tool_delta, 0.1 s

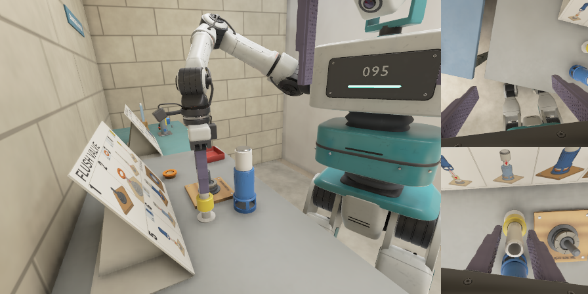R -64 275 503, 0 100 0, -19 0 98, 45. L 167 12 265, 0 100 0, -69 0 72, 128. Camera 383, -2 33 94, 100 6 0

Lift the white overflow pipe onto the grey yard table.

R500500499500500500505 L500500500500500500500
